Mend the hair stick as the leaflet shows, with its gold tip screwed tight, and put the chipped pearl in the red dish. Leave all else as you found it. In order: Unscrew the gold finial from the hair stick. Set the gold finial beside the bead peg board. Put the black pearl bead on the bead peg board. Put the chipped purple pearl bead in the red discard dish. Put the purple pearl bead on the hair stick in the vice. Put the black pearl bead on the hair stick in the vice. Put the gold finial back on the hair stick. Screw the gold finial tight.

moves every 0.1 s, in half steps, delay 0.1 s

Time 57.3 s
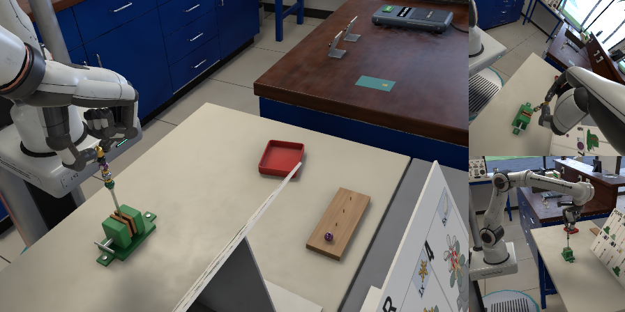C538 R445599383500600500558500582002t524549655i526581657m509564589r486561579l469560572e390526448

Rt500498499i499503499
Rt500496500i499504500
Rt500499500i499504500m500498506r500498505l501498504
Rm500497510l500498504
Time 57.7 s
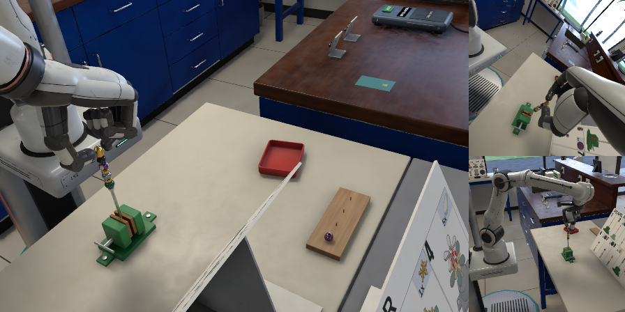C538 R445599383500600500558500582007t524546655i525585657m509564589r486561579l469560572e390526448

R499498502m500497511r500497510l501497508
R499498502500510500500m500500509r500499506l500499505
R497498501500534500500m500501506r500500505l500500504
R496498501500558500500m500500503r500500503l500500502
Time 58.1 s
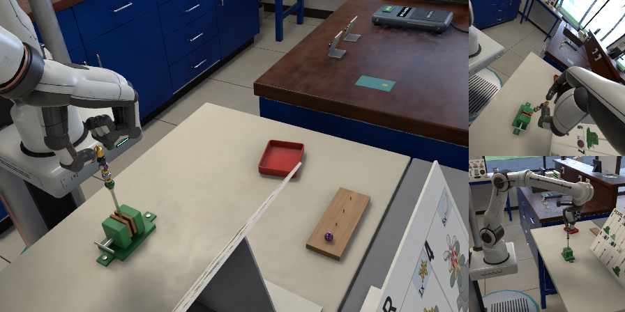C538 R445599383500600500563500578006t524546655i525587657m509561602r486558589l469557580e390526448

R496498501498578499500m500500503r500500503l501500502
R496498501498590499500l501500502
R496498501497592497500r500499502l501500502
R496498501494588498500
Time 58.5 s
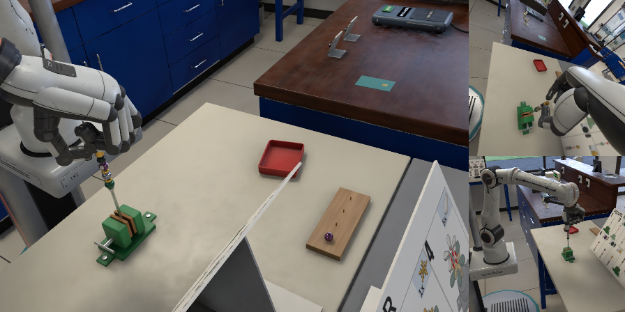C538 R444599383498600502596501529006t524546655i525587657m509561605r486558592l469557583e383521461

R496498501494582498500l500499501
R497496503494574498500l500499501
R497498503496568499500
R497498501496562499500
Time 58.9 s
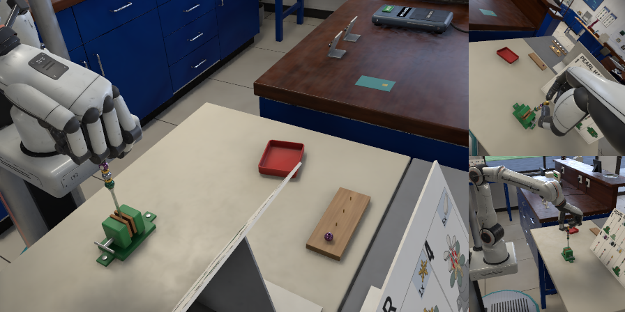C538 R443599383499600502596501471006t524546655i525587657m509561605r486557593l469556584e376519480

R497500501496556499500
R497498501496550501500
R497498503497548501500
R499498502497548501500
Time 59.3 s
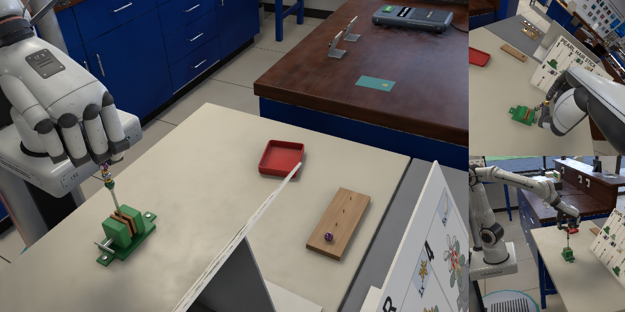C538 R443599383500600501575501434006t524546655i525587657m509561605r486557593l469556584e371520491

R499500502497548501500
R499500502497546501500
R499500502497546501500
R499498502497546501500
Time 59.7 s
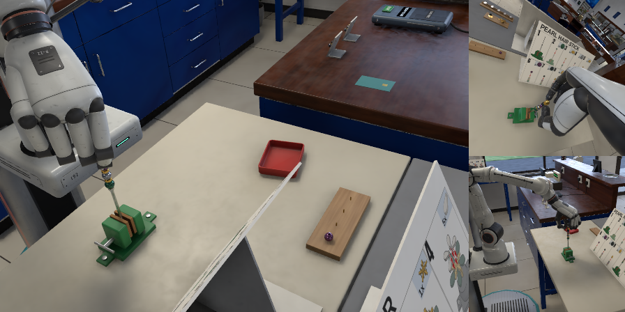C538 R443599383500600501547501412006t524546655i525587657m509561605r486557593l469556584e367521495

R499498502497552501500
R499500502499556502500
R500500500499556502500
R500500500499564504500
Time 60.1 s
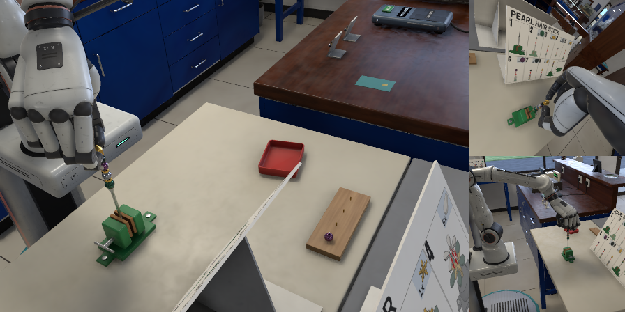C538 R442599384501600501509500400006t524546655i525587657m509561605r486557593l469556584e365521493

R499500502501582504500
R501500503501594504500
R501502503501600504500
R503502503501604503500
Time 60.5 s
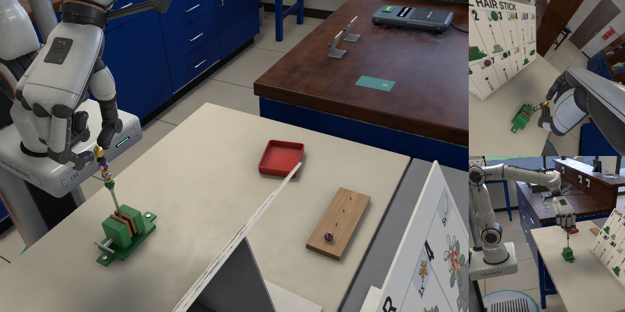C538 R442599384501600499448500414006t524546655i525587657m509561605r486557593l469555584e373519482

R503502503503604503500
R504504501503596503500t500504500i500496500
R502504501503582503500t500505500i500495500
R502502501503560503500i501495500
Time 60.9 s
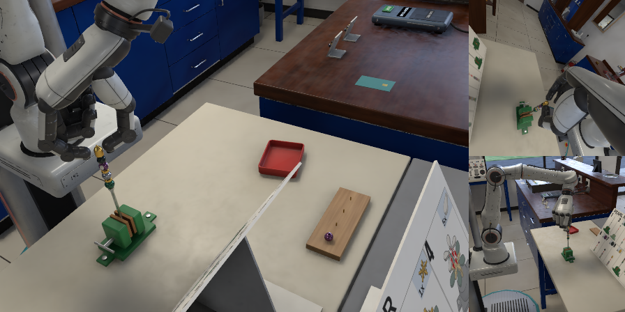C538 R443599384501600498404501472003t524548655i525585657m509561605r486557593l469555584e392521467

R499502502503530503500t500498500i501495500
R497502501502498501500i501495500
R496500501502466501500t501501499i500499499
R496498501502440501500t501504499i500498498m500500497r500500498l501500498
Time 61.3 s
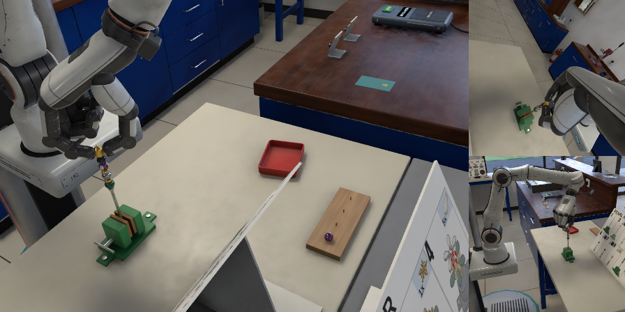C538 R443599385500600499401500485001t524548655i526580657m509561605r486557593l469555584e398524461

R496498499501416498500t501507498i501496497m500499495r500500496l501501496
R496498499501400498500r500500496
R496496499499396497500t500506498i501495498m500500495r500500496l501501496
R496498499499394497500m500500495r500500496l501501497
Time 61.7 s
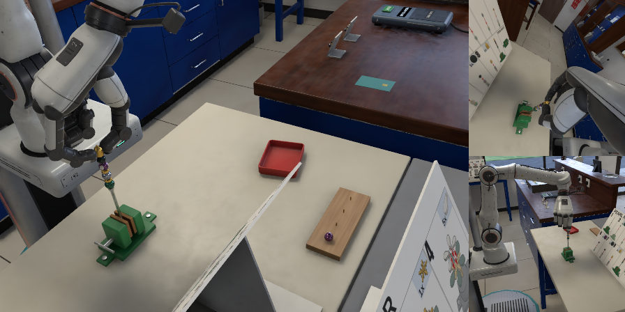C538 R443599384499600501430501428000t525551654i526580656m509561601r486557590l470556581e385520473

R498498499499396497500r500500496l501501497
R500498500497404497500m500500496r499501496l500501497
R500498500497422495500m500500496r499501496l500501497
R498498499497436495500
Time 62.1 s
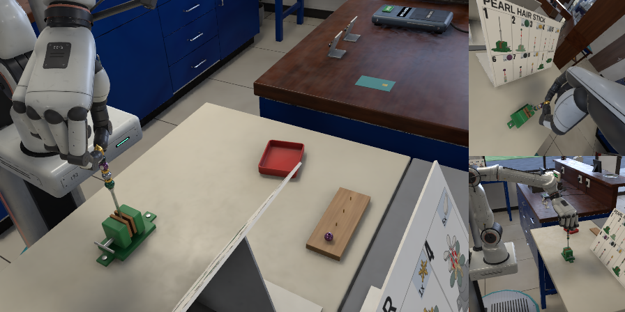C538 R443599384498600501497501400000t524551654i526580656m509561595r486557585l470558576e368520487

R498498499499442496500m500501496r500501497l500501497
R498498499499446497500
R500498500499452497500
R500498500499454497500m500502498r500502498
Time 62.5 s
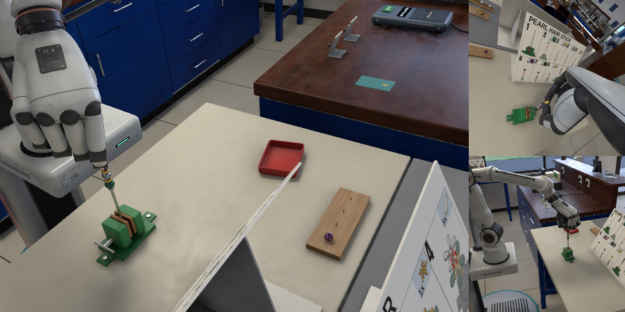C538 R443599383498600501539501408000t524551654i526580656m509562590r486558581l469559573e366521494

R498498499499454496500
R498498499499452496500
R500498500501452498500r499502499l500500499
R500500500501450498500
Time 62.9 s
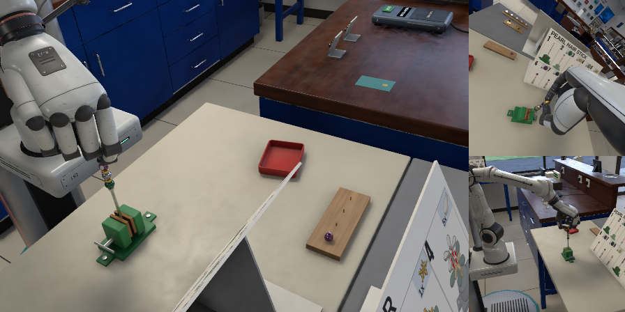C538 R443599383499600500572501431000t524551654i526580656m509564589r486560580l469559573e370521493

R500500500501450498500
R502498501501450498500
R502498501503444499500
R500498500503436499500
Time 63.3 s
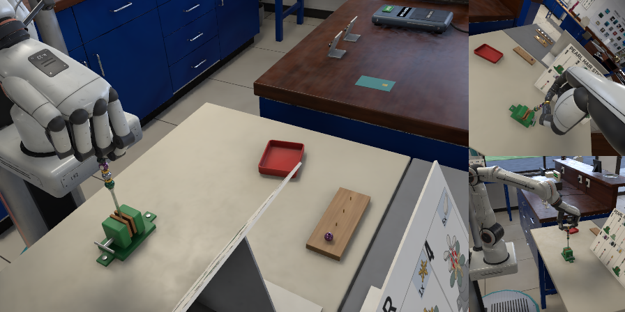C538 R443599383499600499591500458000t524551654i526580656m509564589r485561579l469559572e373520489

R502500501503434499500
R502498501504436499500
R502496501504438499500
R500498500504458499500
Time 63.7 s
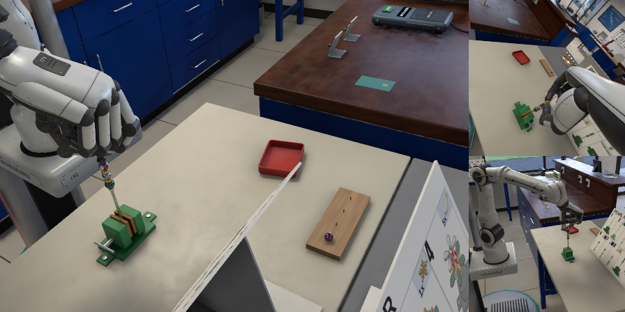C538 R444599383500600499600500506000t524551654i526580656m509564589r485561579l469559572e378519475

R500500500
R500500500502498501500
hold
hold
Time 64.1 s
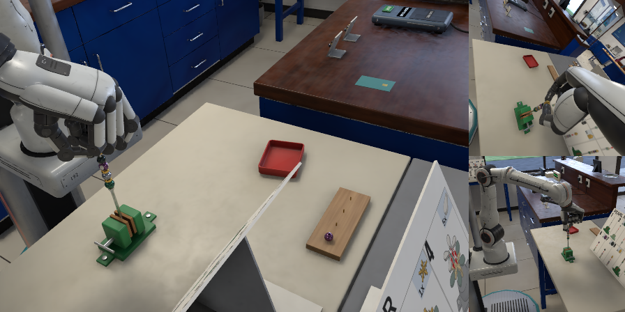C538 R444599383500600500598500519000t524551654i526580656m509564589r485561579l469559572e380520468

R499496502
hold
R497494501
hold
R499496502
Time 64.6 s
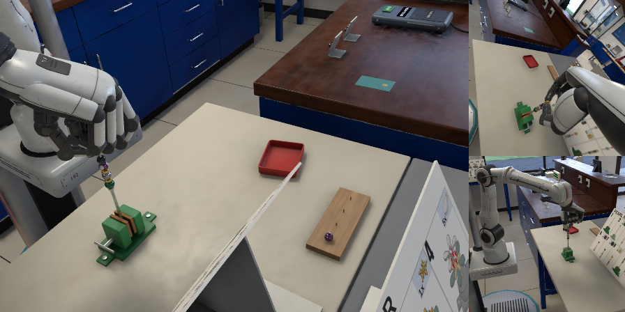C538 R444598383500600500598500519000t524551654i526580656m509564589r485561579l469559572e380520469

hold
R500498500
hold
hold
R499494502500506500500
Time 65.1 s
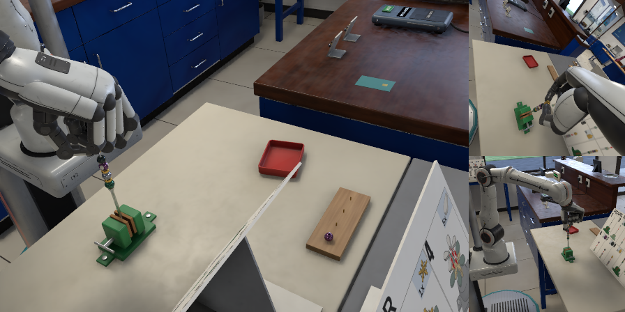C538 R444598383500600500598500519000t524551654i526580656m509564589r485561579l469559572e380520468

R499488502500514500500t502505498
R508482501500518500500
R521478501500518500500
R540480500500518500500
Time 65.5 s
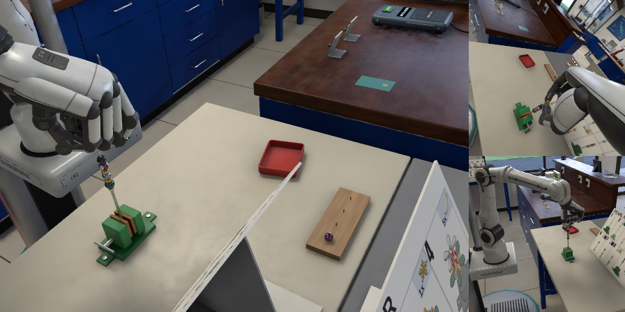C538 R445596383500600500599500510000t525551654i526580656m509564589r485561579l469559572e380520471

R554484501498518499500
R574488499498518499500
R587490499498518499500
R597494500499518497500
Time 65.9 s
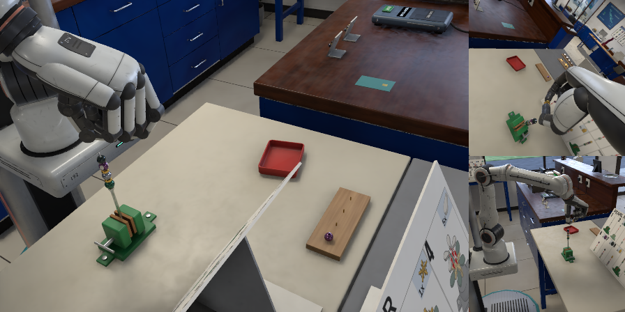C538 R456592382499600501600501496000t525551654i526580656m509564589r485561579l469559572e381520471

R601494500497520497500
R606496499497520497500
R606498499497518497500
R608498500497518497500
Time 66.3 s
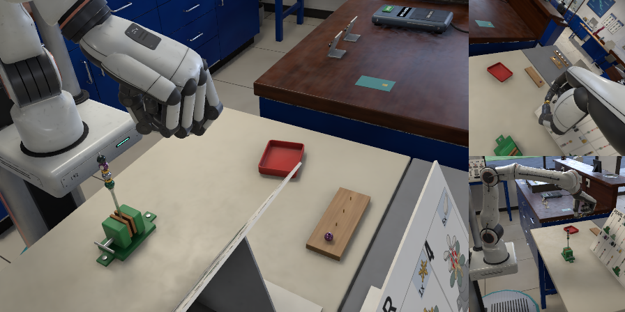C538 R478591382499600501598502482000t525551654i526580656m509564589r485561579l469559572e386521466

R605498501497518497500
R605502501497520497500
R606508499497520497500
R601522500497518497500
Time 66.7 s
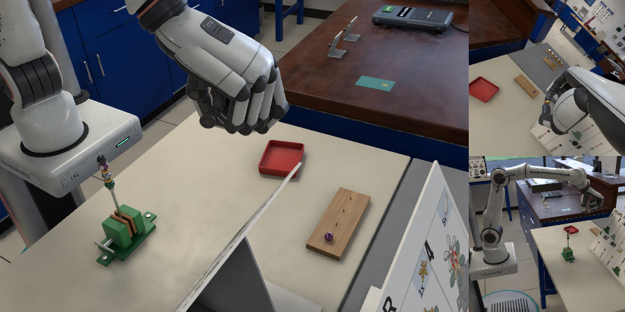C538 R501591381498600501595502468000t525551654i526580656m509564589r485561579l469559572e396524460

R595534500497518495500
R584552500497518495500
R576566500497518497500
R563582500497518497500
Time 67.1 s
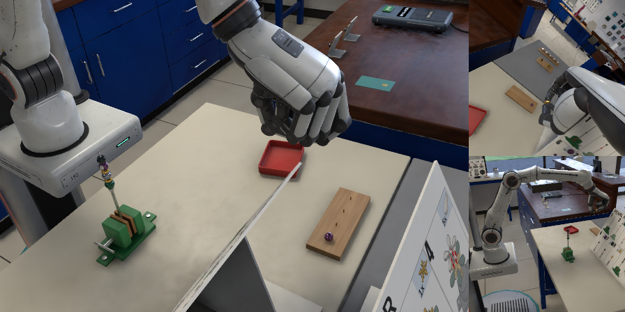C538 R522599381499600501590501455000t525551654i526580656m509564589r485561579l469559572e409529454

R549590499497518497500
R532596500499518497500
R521596501499520497500
R512588502497520497500
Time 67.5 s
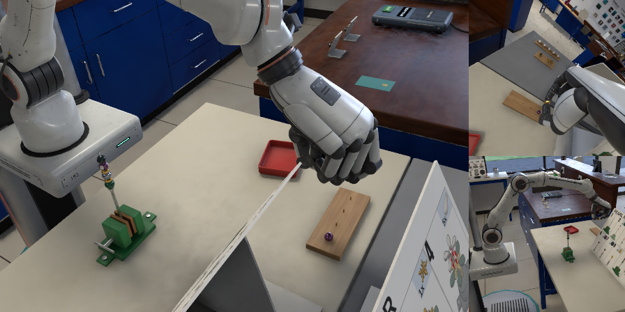C538 R534618381499600501583501444000t525551654i526580656m509564589r485561579l469559572e419535451

R506578502496518499500
R500562500498518499500
R498550499498518499500
R497534501498518499500
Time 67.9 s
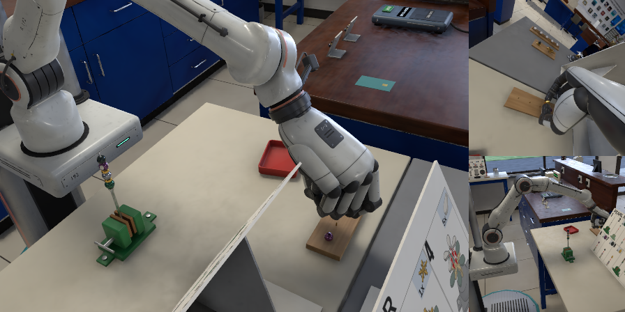C538 R536635381500600501573501432000t525551654i526580656m509564589r485561579l469559572e424539451

R497522501498518499500
R498508499498512499500
hold
hold
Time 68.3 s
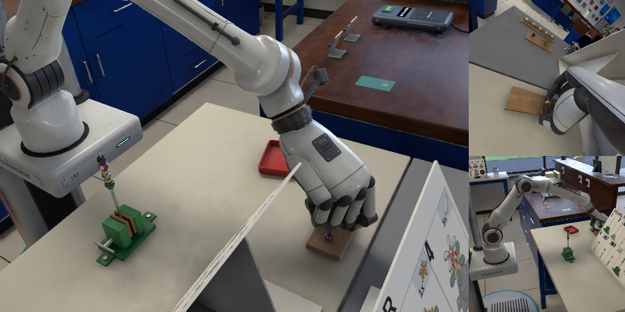C538 R536641381501600500565500424000t525551654i526580656m509564589r485561579l469559572e426540451

R497498501
hold
R496498501
R496496501
R496496501
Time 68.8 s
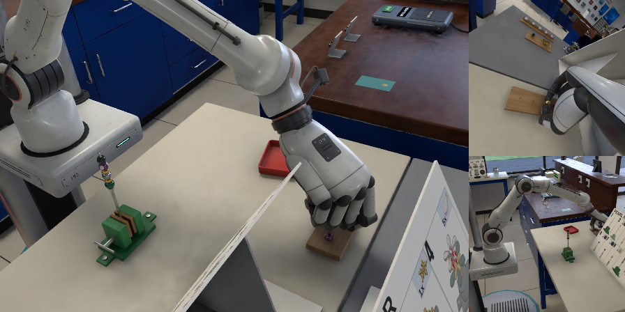C538 R536641381500600500565500424000t525551654i526580656m509564589r485561579l469559572e426540451

hold
hold
hold
R498500499
R499502497
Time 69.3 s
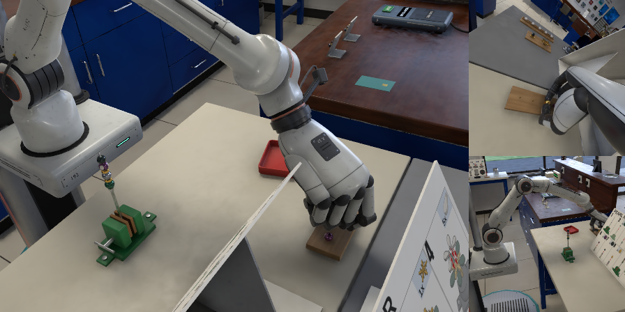C538 R536641381500600500565500424000t525551654i526580656m509564589r485561579l469559572e426540452

R498504493
R498504493
R499504497
R500502500
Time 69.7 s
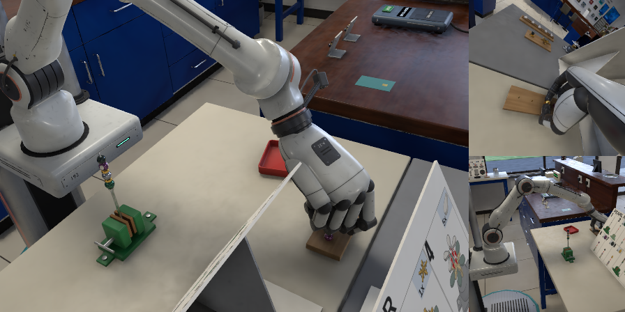C538 R536642380500600500565500424000t525551654i526580656m509564589r485561579l469559572e427540451

R497502501
R497504501
hold
R498502499
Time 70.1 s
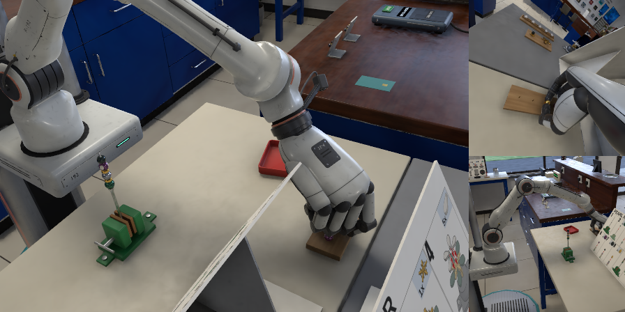C538 R536643380500600500565500424000t525551654i526580656m509564589r485561579l469559572e427541451

R498502499
hold
R497502501
hold
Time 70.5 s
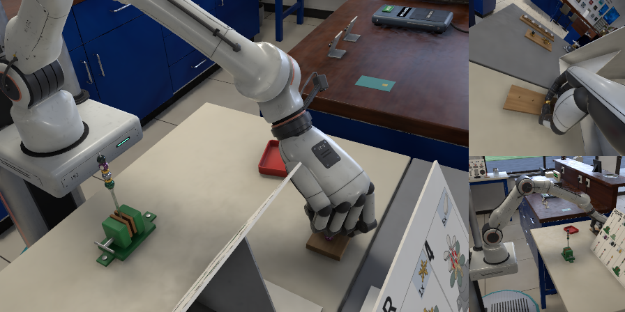C538 R536643380501600500565499424000t525551654i526580656m509564589r485561579l469559572e427541451

hold
R497500501
R497496501
R497494501
